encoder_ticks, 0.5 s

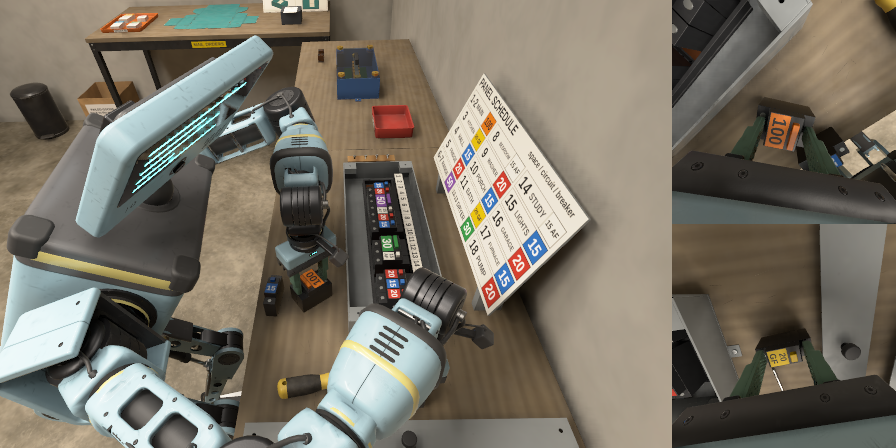R joints 141 48 -101 93 102 -91 47, 558 -285 921, 0 1 -100, -5 -100 -1, 51. L joints 141 5 -93 101 107 -86 33, 399 -55 921, 0 1 -100, -89 -46 0, 53. Torso joints 310. Base. Camera 393 -580 1565, 9 73 -68, 99 -15 -2
3657,2589,896,3101,3211,1009,2584,51,3657,2104,990,3200,3271,1072,2420,53,310,0,0,2048

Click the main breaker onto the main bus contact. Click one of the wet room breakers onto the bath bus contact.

3659,2592,899,3103,3213,1009,2583,32,3660,2105,994,3199,3274,1068,2419,32,310,0,0,2048
